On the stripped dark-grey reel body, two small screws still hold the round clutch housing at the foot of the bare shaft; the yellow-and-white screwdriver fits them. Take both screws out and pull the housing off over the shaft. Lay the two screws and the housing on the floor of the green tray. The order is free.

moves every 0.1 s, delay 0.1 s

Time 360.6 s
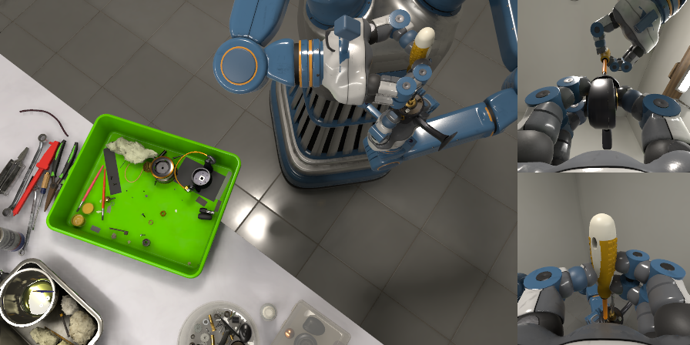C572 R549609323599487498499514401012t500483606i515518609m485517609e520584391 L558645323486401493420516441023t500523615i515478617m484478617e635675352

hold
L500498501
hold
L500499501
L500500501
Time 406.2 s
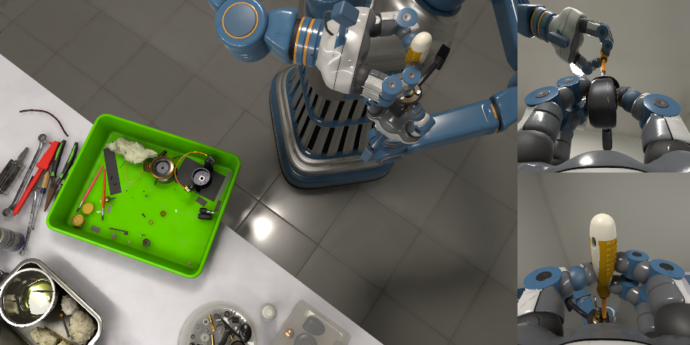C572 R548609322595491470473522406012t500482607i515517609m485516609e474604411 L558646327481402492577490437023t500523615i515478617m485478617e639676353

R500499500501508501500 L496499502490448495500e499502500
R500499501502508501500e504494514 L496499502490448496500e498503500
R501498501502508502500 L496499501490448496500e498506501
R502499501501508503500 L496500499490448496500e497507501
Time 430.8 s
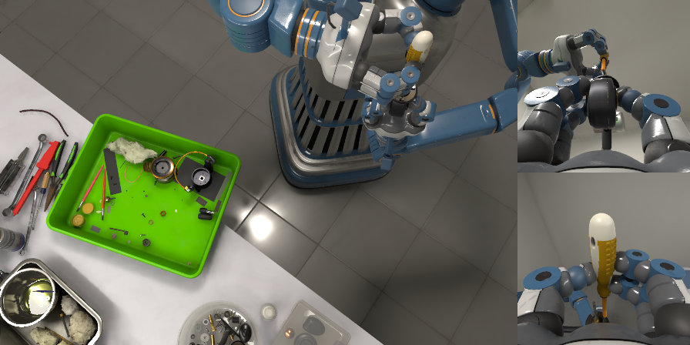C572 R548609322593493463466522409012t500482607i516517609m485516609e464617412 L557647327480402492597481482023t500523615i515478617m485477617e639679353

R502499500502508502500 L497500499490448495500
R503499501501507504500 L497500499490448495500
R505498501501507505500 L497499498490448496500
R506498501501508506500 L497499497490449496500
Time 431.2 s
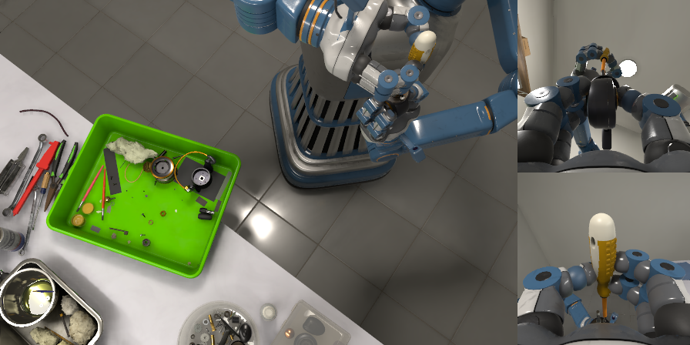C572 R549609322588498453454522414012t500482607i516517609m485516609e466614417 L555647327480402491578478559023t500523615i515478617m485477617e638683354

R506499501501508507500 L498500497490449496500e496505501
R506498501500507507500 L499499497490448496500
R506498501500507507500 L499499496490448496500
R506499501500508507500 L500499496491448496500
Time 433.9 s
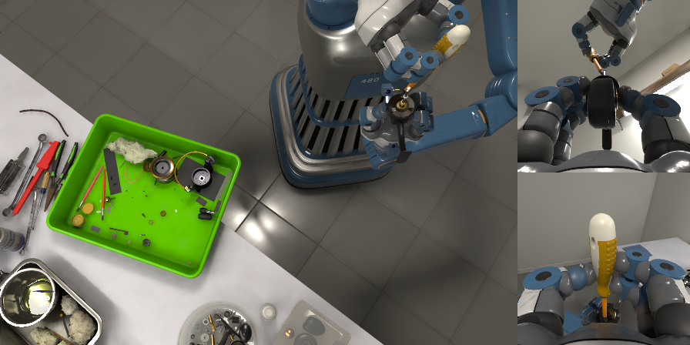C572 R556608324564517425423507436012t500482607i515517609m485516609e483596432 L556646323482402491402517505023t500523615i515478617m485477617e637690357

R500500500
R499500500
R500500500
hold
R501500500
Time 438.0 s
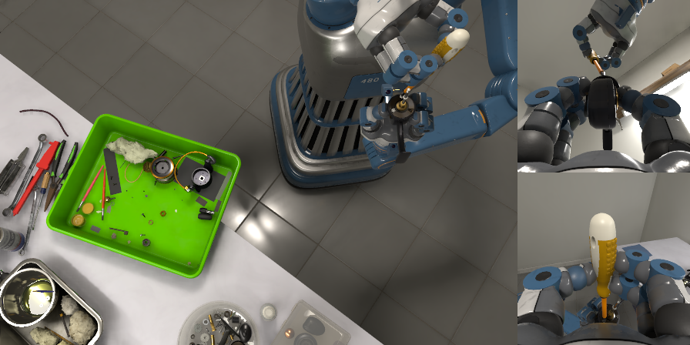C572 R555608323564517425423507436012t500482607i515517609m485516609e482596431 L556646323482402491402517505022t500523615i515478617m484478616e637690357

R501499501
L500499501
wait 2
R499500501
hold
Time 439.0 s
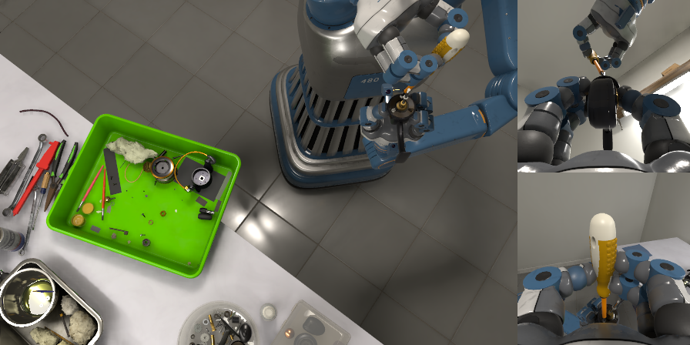C572 R555608323564517425423508436012t500482607i515517609m485516609e482596431 L556646323482402491402517505022t500523615i515478617m484478616e637691357

hold
R500499500
R500499499501500500500 Lm509513493
R501499499502500500500
R501499499
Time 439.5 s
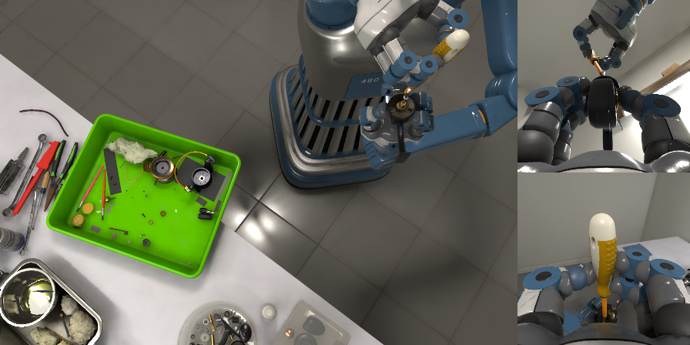C572 R555608322564518425423508437012t500482607i516517609m485516609e483596431 L556646323482402491402517505022t500523615i515478617m484478616e637690357

R500499499501500501500
R500500499502499501500
hold
hold
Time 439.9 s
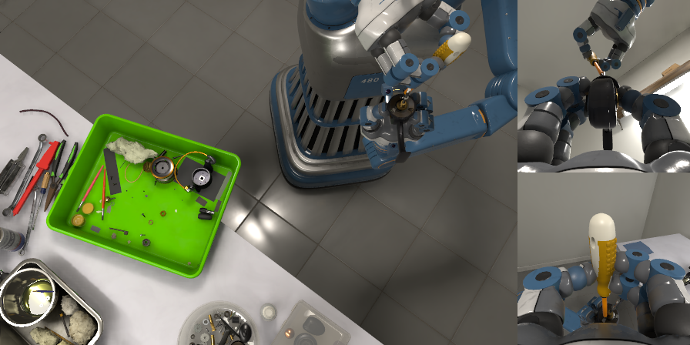C572 R556608322564521426424509436012t500482607i516517609m485516609e485594431 L556646323482402491402517505022t500523615i515478617m484478616e637690357

hold
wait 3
R499500501
hold
R500500500
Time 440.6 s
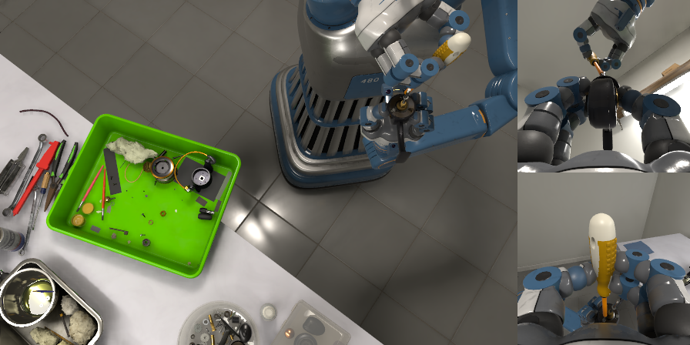C572 R555608322564520426424509436012t500482607i516517609m485516609e485594431 L556646323482402491402517505022t500523615i515478617m484478616e637690357

hold
hold
R500499501
R500498501
hold
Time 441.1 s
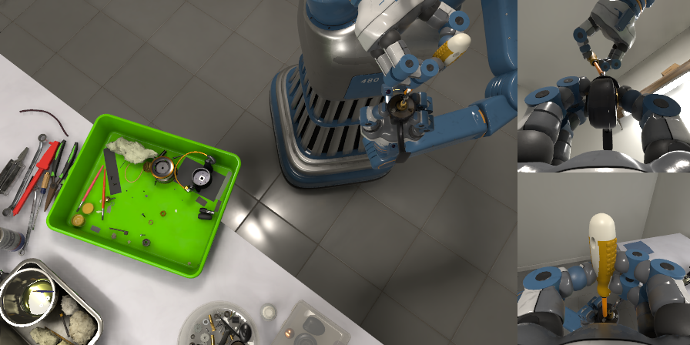C572 R555608322564521426424509436012t500482607i516517609m485516609e486594431 L556646323482402491402517505022t500523615i515478617m484478616e637691357

R500499501
R500499502
hold
R501500501
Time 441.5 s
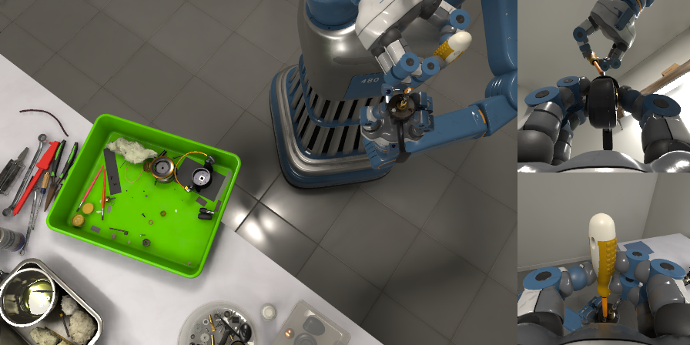C572 R556608322564520426424509436012t500482607i516517609m485516609e486593431 L556646323482402491402517505022t500523615i515478617m484478616e637690357

hold
hold
hold
R500499500500501500500i499493495m499495497
R500500500500502500500
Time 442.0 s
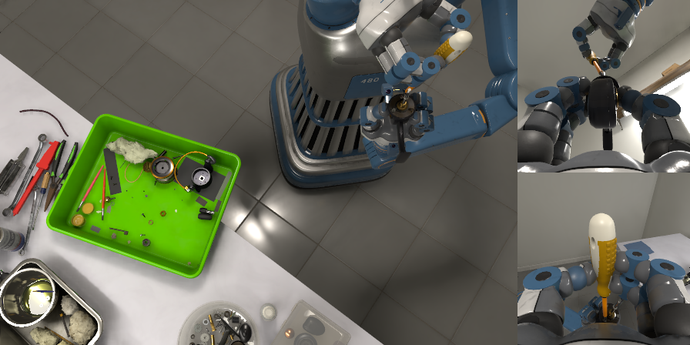C572 R556608322564520426424509436012t500482607i516517609m485516609e486593431 L556646323482402491402517505022t500523615i515478617m484478616e637690357

R500500500501502500500
R500500500501502500500
hold
hold
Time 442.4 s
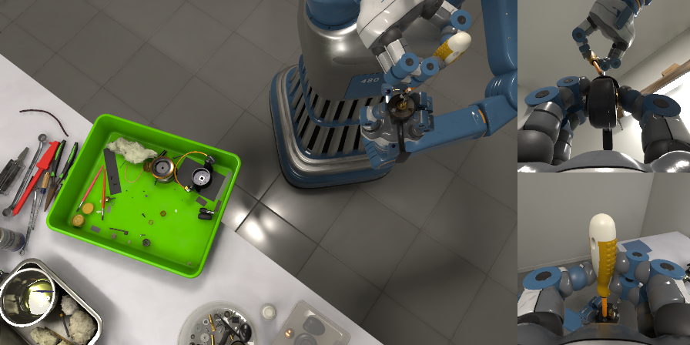C572 R556608322562521424422510439012t500482607i515518609m485516609e487593432 L556646323482402491402517505022t500523615i515478617m484478616e637690357

L500499500
hold
R500500500
hold
hold
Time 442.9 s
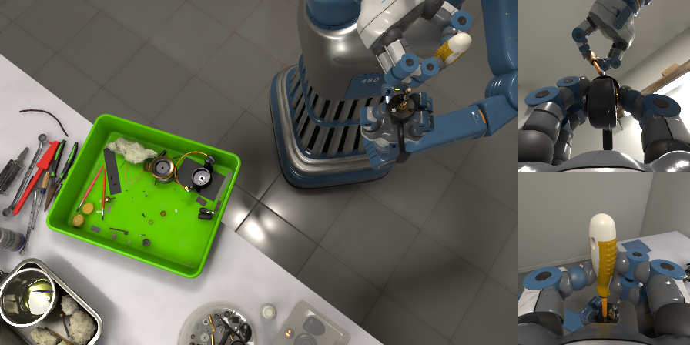C572 R556608322562521424422510439012t500482607i515518609m485516609e487592432 L556646323482402491402517505022t500523615i515478617m484478616e637691357

hold
hold
R499499501
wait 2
R499500500
hold
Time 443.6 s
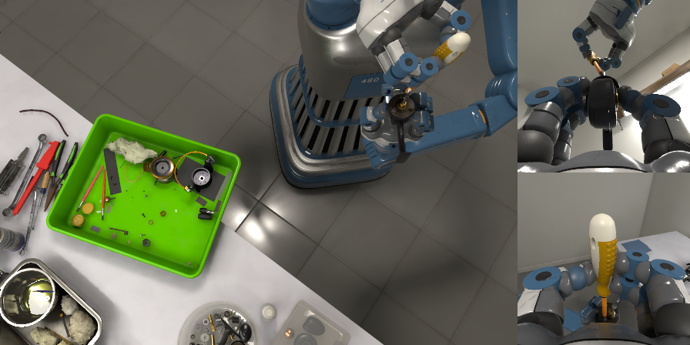C572 R556608322562521424422510439012t500482607i515518609m485516609e487592432 L556646323482402491402517505022t500523615i515478617m484478616e637690357

R500500501
hold
hold
R501500500
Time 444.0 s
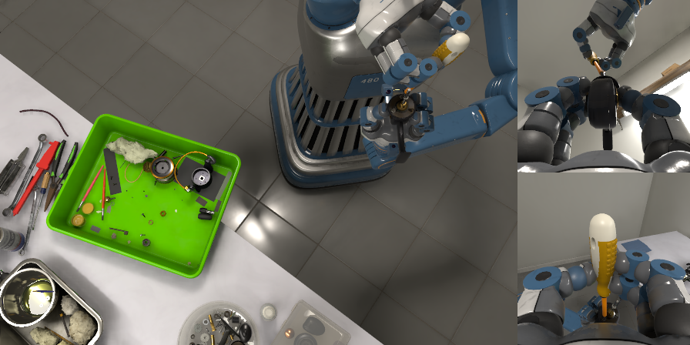C572 R555608322562521424422510439012t500482607i515518609m485516609e487593432 L556646323482402491402517505022t500523615i515478617m484478616e637690357

hold
hold
hold
R498499501500500498500
R496500501500500496500
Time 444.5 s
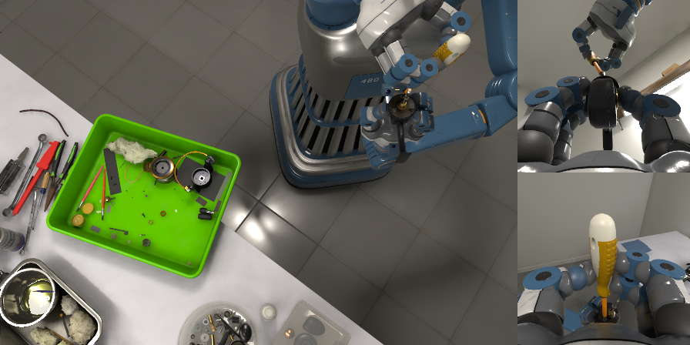C572 R556608322562521424422510439012t500482607i515518609m485516609e487593432 L556646323482402491402517505022t500523615i515478617m484478616e637690357

R495500500500501495500
R496500500501501495500
R496500500501500495500
R496500500500500496500
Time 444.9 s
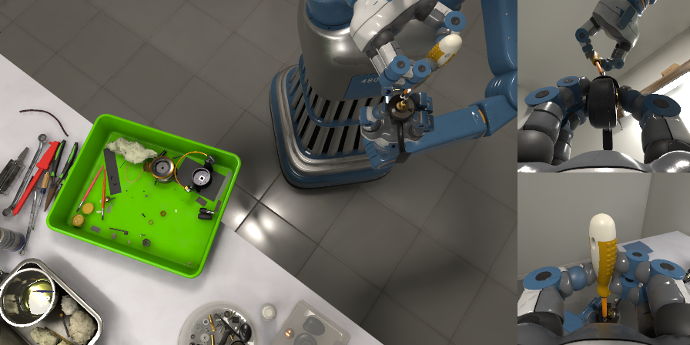C572 R554609322562518424422515440012t500482607i515518609m485516609e483595431 L556646323482402491402517505022t500523615i515478617m484478616e637690357

hold
R499500501
hold
Li493513493m509512494
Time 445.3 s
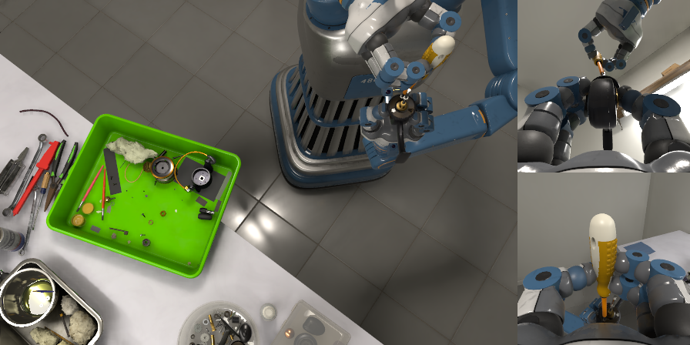C572 R553609322563515424422518440012t500482607i515518609m485516609e480598430 L556646323482402491402517505022t500523615i515478617m484478616e637690357

R500500500500500499500
R499500500
R498500500500501498500i500493496m500495497
R495501501500501496500
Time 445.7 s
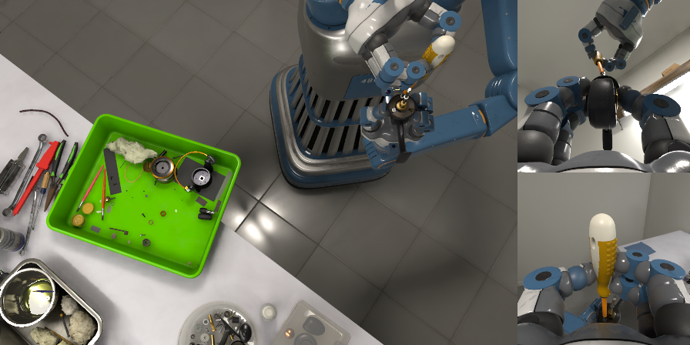C572 R553609322563515424423519439012t500482607i515518609m485516609e480598430 L556646323482402491402517505023t500523615i515478617m485478617e637691357

R494501501500501494500
R493501500500501494500
R495501500500500494500t500508495i500492496m500494497
R496501501500500495500
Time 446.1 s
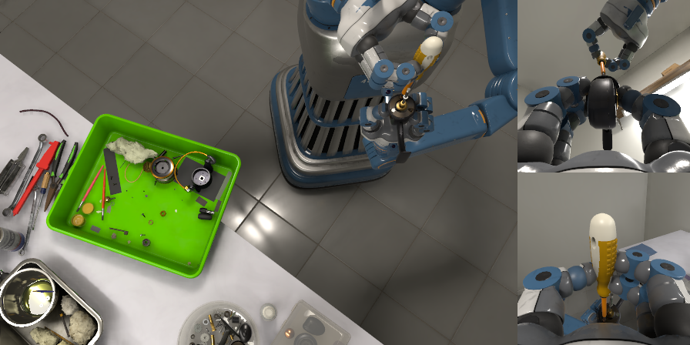C572 R550609321563510423423525441012t500482607i515518609m485516609e474603429 L556646323482402491402517505023t500523615i515478617m485478617e637691357

R497501501500500497500t500509494i500491495m500493496
R498501501499500498500 L500498501501506501500
R500501501499498499500 L499498501502515502500
R500500500499496500500t500509493 L497499501505526503500
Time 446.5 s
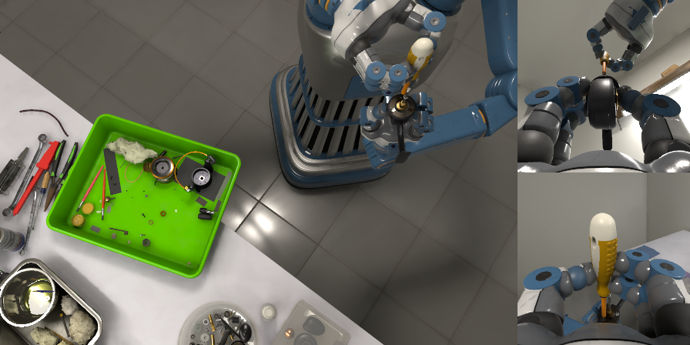C572 R549610322563506423425529441012t500482607i515518609m485516609e469608427 L556646323482402491402517509022t500523615i515478617m485478617e637690357

R500500500499494500500t500510492i500490494m499493495 L497498501507536504500
R500500501499493499500 L497498502508545506500
R500500501498492499500 L497498503509551507500
R500500500498491499500t500510493m500493495 L497498504510553506500
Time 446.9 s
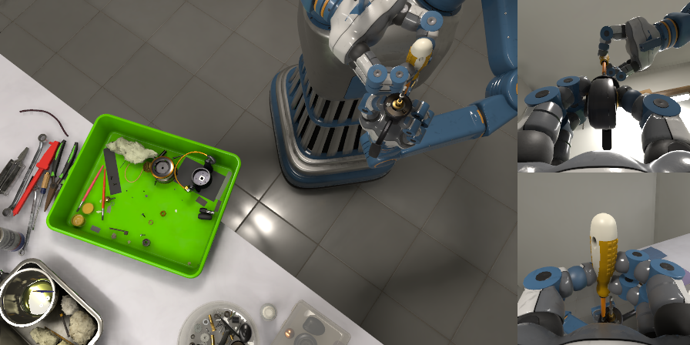C572 R549610322569504428430529434012t500482607i515517609m485516609e468610425 L555646323484402490419507558022t500523615i515478617m485478617e636688356

R500500500498491499500 L498498504510553506500
R500500501498492499500 L499498504511554506500
R499500501498492500500 L499498505510554506500
R500500500498491500500 L501497505510553507500
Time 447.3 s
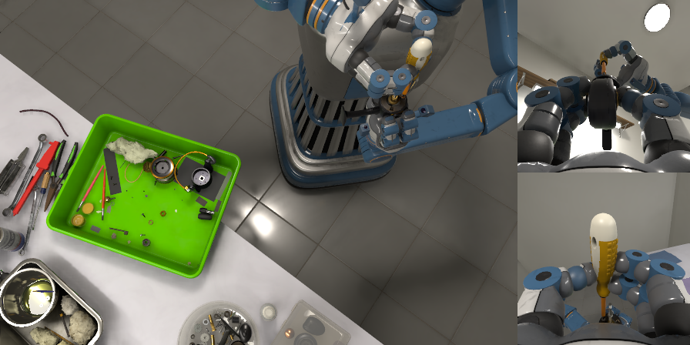C572 R549610321578501438440528425012t500482607i515517609m485516609e465614421 L554646325484402487487489599022t500523615i515478617m485478617e635686355

R500500500498491499500 L501497505510553507500
R500500500498492499500 L502498503510554506500
R500500501498492499500 L503497503510554506500
R500500501499491499500 L504497503511553507500
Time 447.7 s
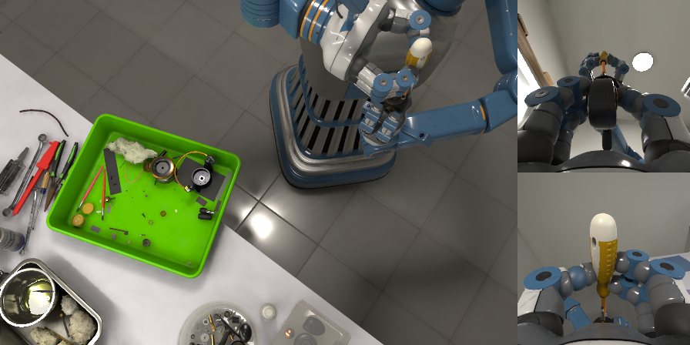C572 R548610321585498448450527417012t500482607i515517609m485516609e464616416 L554646327483403486564478574022t500523615i515478617m485478617e637683354

R500500500499491499500 L504497502511553507500
R500500500498492499500 L504497501510554506500
R500500501498492499500 L504498500509554506500
R500500501498492499500 L504498499510553507500
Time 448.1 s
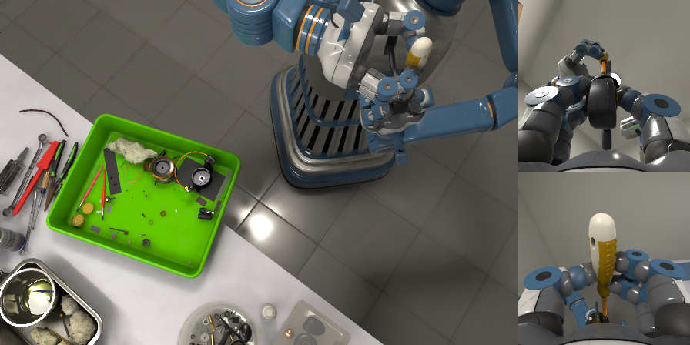C572 R549610321591495460462526411012t500482607i516517609m485516609e463619411 L556645328480403485598480500022t500523615i515478616m485478617e640680354

R500500501498492499500 L503498498510553507500
R500500500498491500500 L503498498510554506500
R500499500499491500500 L503498497510554506500
R500499501499492499500 L502498496510553506500
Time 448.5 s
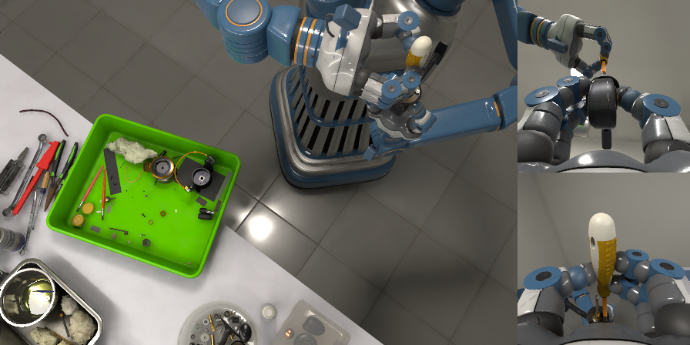C572 R548610321596493472474523406012t500482607i516517609m486516609e463621406 L558645327479403487567495426022t500523615i515478616m485478617e641677354

R500500501498492499500 L501499496510553506500
R500500500498492499500 L500499496510554506500
R501500500498492499500 L499499496510554507500
R500500501499492499500 L499499497510550506500
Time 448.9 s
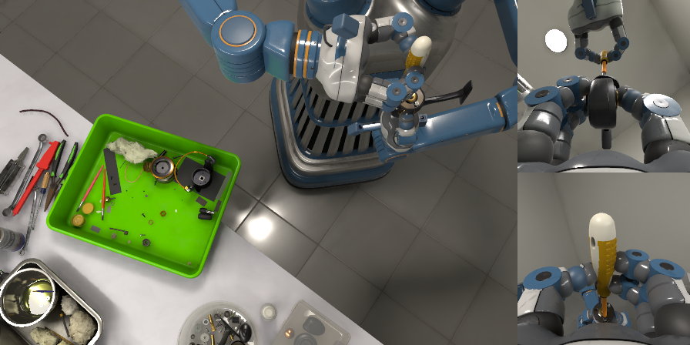C572 R548610321598492484486521403012t500482607i516517609m485516608e463623400 L558645325478403490492512401022t500523615i515478616m485478617e641674353

R500500501499493499500 L498499498509546505500
R500500501499494499500 L498499498507537504500
R500500500499496499500 L498499499505526503500
R500500500499498500500 L499500500503514502500
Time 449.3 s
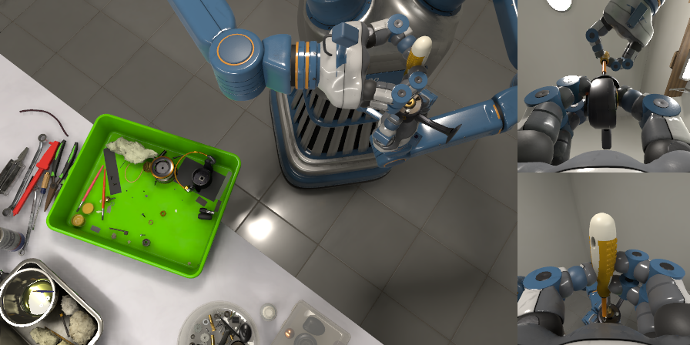C572 R548610321599490495497520402012t500482607i516517609m485516608e464625394 L558646324480403491431521431022t500523615i515478616m485478617e638674352

L500501501501505501500
L500501501
L500502501
L501502501
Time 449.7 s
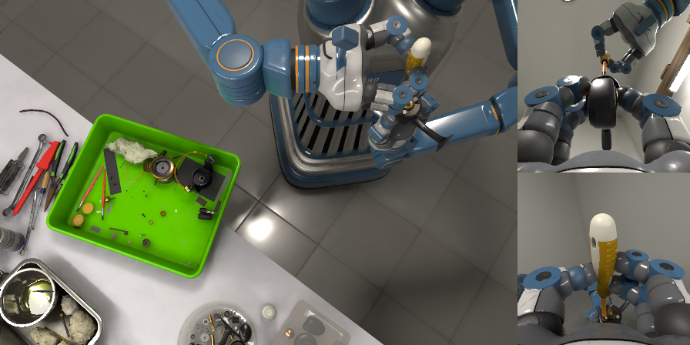C572 R548610321599490497499519402012t500482607i515517609m485516608e464626393 L558646323480402491422521441023t500523615i515478617m485478617e638674352

L501502501
hold
hold
hold
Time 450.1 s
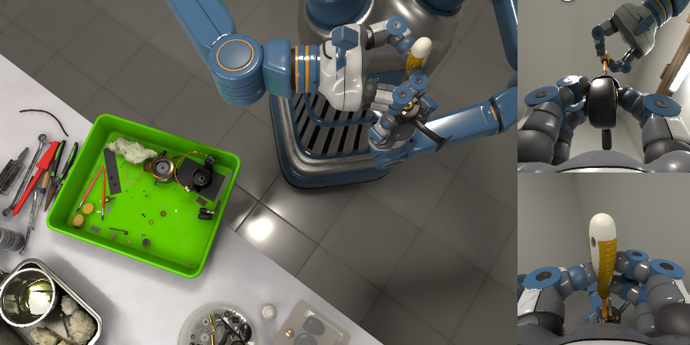C572 R548610321599490497499519402012t500482607i515517609m485516608e464626393 L558647324480402491422521441023t500523615i515478617m485478617e638675352

R500499501500501500500 L501499501498489499500
R500499501501503500500 L501499502495476498500
R500499501501505500500 L502498503493465497500
R500499501501507501500 L502498504492457497500e501500500
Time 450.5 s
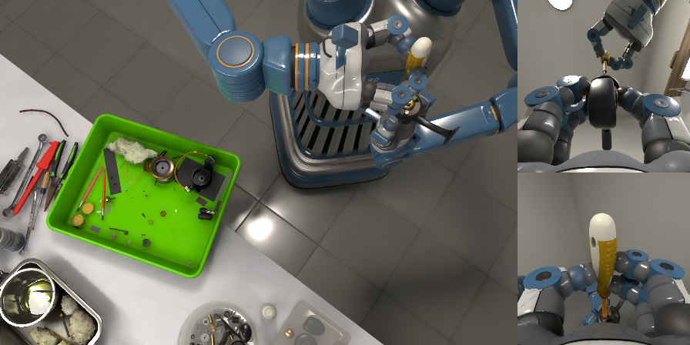C572 R548610321599490494496520402012t500482607i515517609m485516608e464625394 L558647324480402491439519423023t500523615i515478617m485478617e638675352

R500499501501508501500 L501499504491452496500
R500499501501508501500 L500499505491449495500
R500499501501507501500 L500498505490448496500
R500499502501507501500e501491515 L499498504490448496500
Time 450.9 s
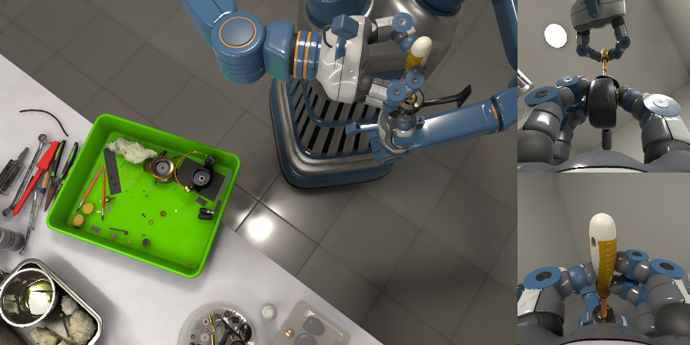C572 R548610321598492482484521404012t500482607i515517609m485516608e463623400 L559647326481402490509509401023t500523615i515478617m485478617e639676353

R500499501501508501500 L497499504491448495500
R500499501501508501500 L497499504491448495500
R500499501501508500500 L497499503490448495500
R500499501501508500500 L496500502490448496500
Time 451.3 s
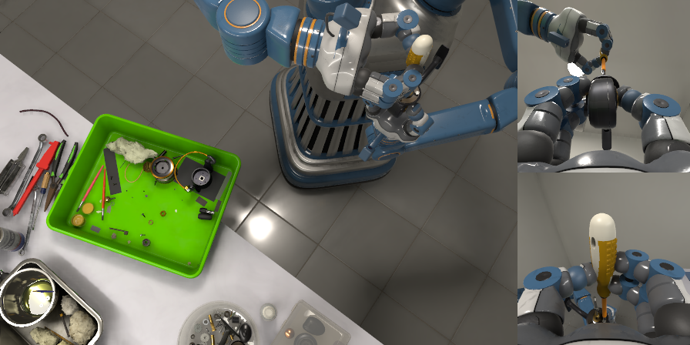C572 R548609322595493470473523407012t500482607i515517609m485516608e463620406 L557647327482402490577493437023t500523615i515478617m485478617e639679353

R500499501501508501500 L496499502490448496500
R500499501502508501500 L496499501491448495500
R501498501502507502500 L496500500491448495500
R502498501501507503500 L496500499491448496500
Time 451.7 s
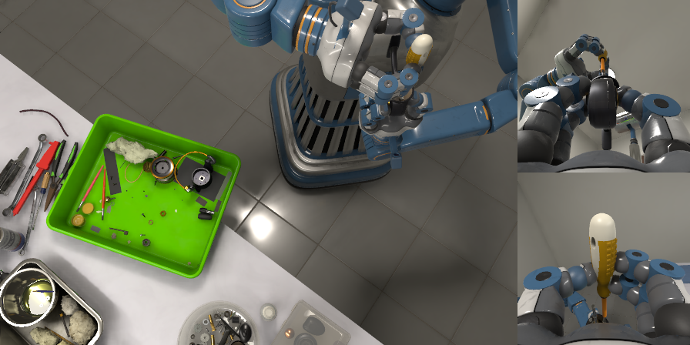C572 R548609322591495459461525411012t500482607i515517609m485516608e463618412 L556647328483402490598482513023t500523615i515478617m485478617e638682354

R503499501500508504500 L496499498491448496500
R504499502500508505500 L497499498491448495500
R505498502500507506500 L498499497491448495500
R507498502500507507500 L499500496491448495500
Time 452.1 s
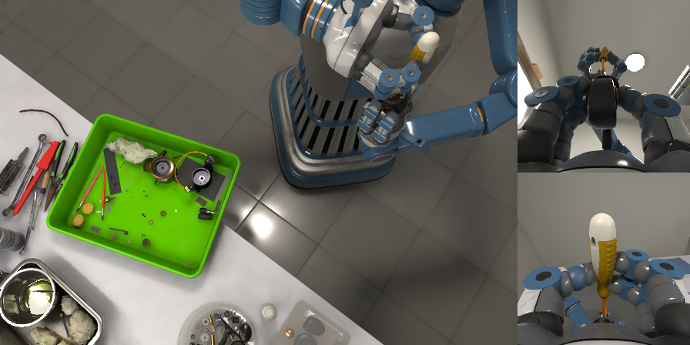C572 R550609322586502448449522417012t500482607i515517609m485516608e466613417 L554647327483402491557483580023t500523615i515478617m485478617e636686355

R507498501500508507500 L499499496491447495500
R506498501500508507500 L500499497490448495500
R506499502500507507500 L501499497490448496500e499503501
R506499502499507507500 L501498496491448496500e499494498
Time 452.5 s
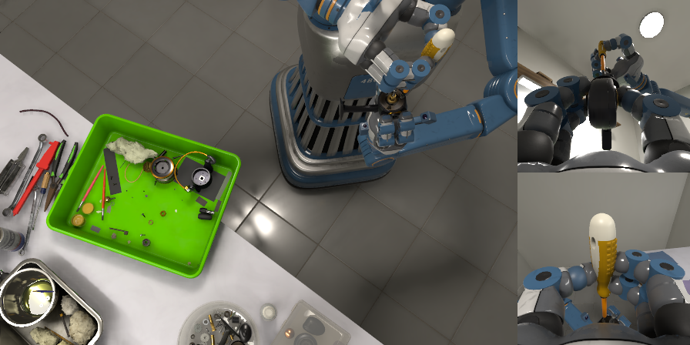C572 R553608323578511439438516423012t500482607i515517609m485516608e472605423 L554647325483402492480495598023t500523615i515478617m485478617e635689356

R506499501499507506500 L501498497491448495500e501496499
R505499501499508505500 L502497498491448495500
R504499501499507504500 L504498498492452496500
R502499501499506503500 L504498499493458497500
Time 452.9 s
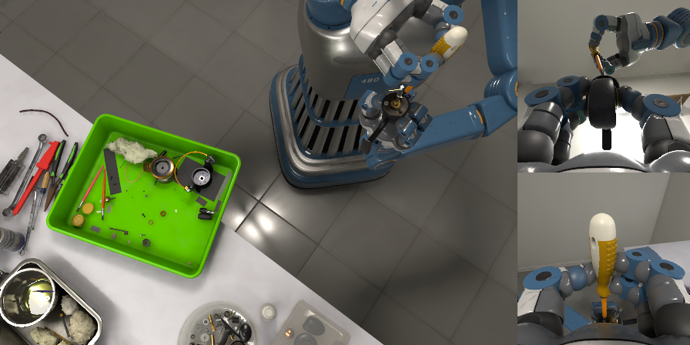C572 R555608323570516430428509431012t500482607i515517609m485516608e478599428 L555646323482402491417510555023t500523615i515478617m485478617e636689356

R500499501499505501500 L502498499494466497500
R500499501500504500500 L501498500495474497500
R500499501500503500500 L501499500497483498500
L502499501499490499500
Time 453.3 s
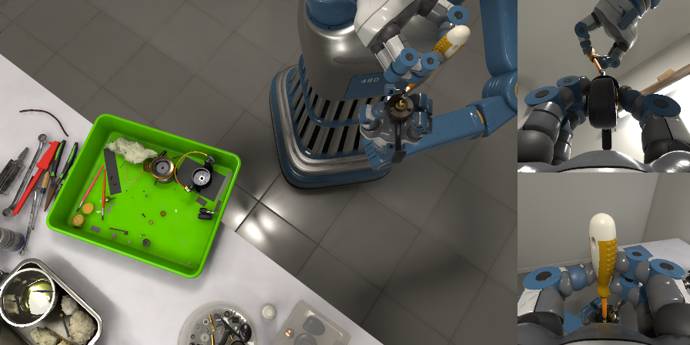C572 R555608323564517425424507436012t500482607i515517609m485516608e482596431 L556646323482402491402517510023t500523615i515478617m485478617e637692357

Ri500490493m499493496 L501499501499495500500
hold
hold
hold
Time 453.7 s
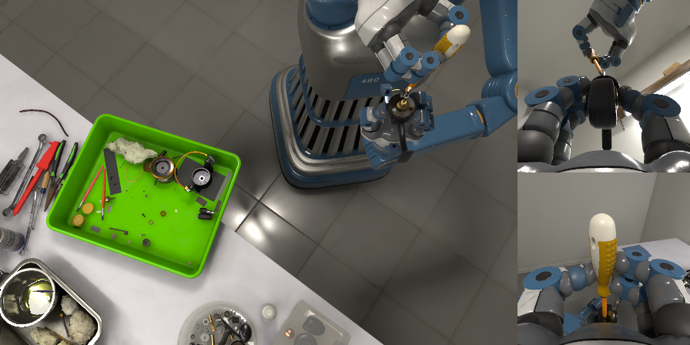C572 R555608323564517425423507436012t500482607i515517609m485516609e482596431 L556646323482402491402517503023t500523615i515478617m485478617e637693358

R501500500
R501501500
hold
R500500501
hold
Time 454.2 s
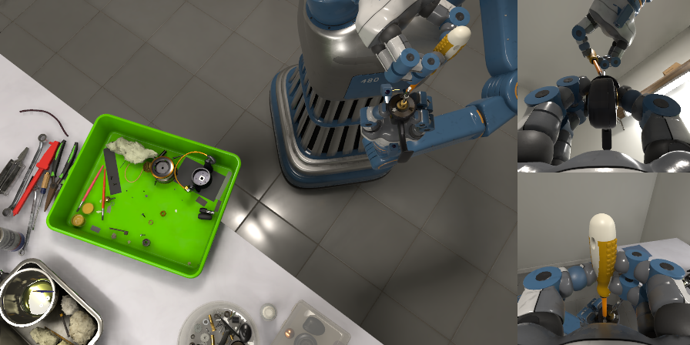C572 R556608323564517425423507436012t500482607i515517609m485516609e482596431 L556646323482402491402517503023t500523615i515478617m485478617e637693358

hold
hold
R500500501
R499500502
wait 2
L500499500
hold
R500500501
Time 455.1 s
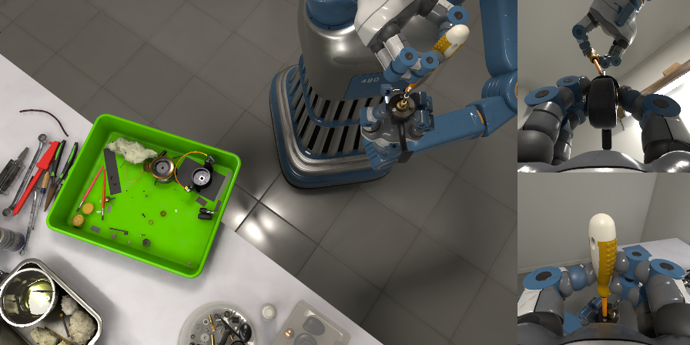C572 R556608324564517425423507436012t500482607i515517609m485516609e482597431 L556646323482402491402517503023t500523615i515478617m485478617e637693358

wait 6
R500500501
hold
R499500501
hold
hold
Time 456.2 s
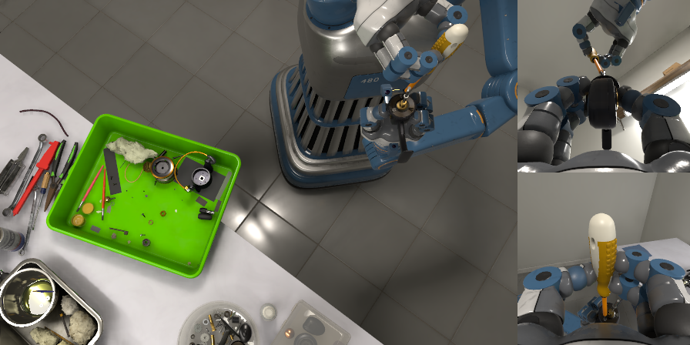C572 R555608324564517425423507436012t500482607i516517609m485516609e482597431 L556646323482402491402517503023t500523615i515478617m485478617e637693358

hold
R500500500
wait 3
R500499501
hold
R500499501
